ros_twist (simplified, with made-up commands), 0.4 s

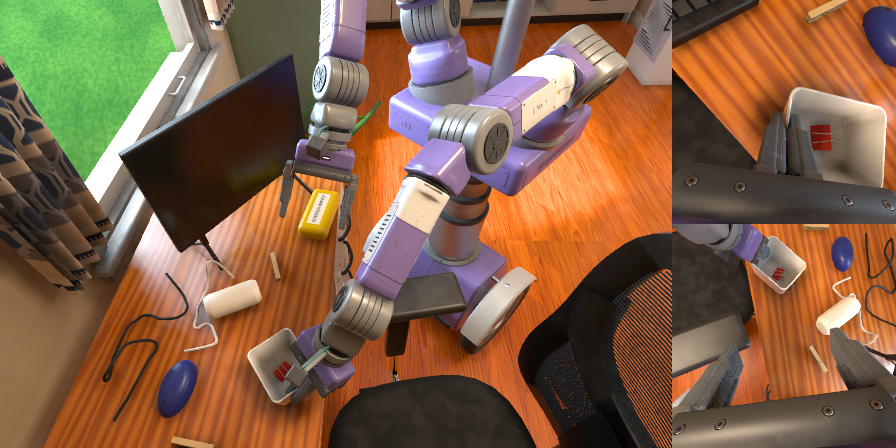R 553 18 220, 52 19 -83, 65 -72 24, 94. L 742 174 42, 54 -17 -82, -10 -99 13, 6. Camera 805 412 742, -39 -51 -76, -75 66 -6

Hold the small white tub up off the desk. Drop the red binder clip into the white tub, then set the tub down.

right_twist: {linear: {x: 0.000, y: 0.000, z: 0.000}, angular: {x: 0.00, y: 0.00, z: 0.00}}
right_gripper: {position: 0.094}
left_twist: {linear: {x: 0.000, y: 0.000, z: 0.000}, angular: {x: 0.00, y: 0.00, z: 0.00}}
left_gripper: {position: 0.028}
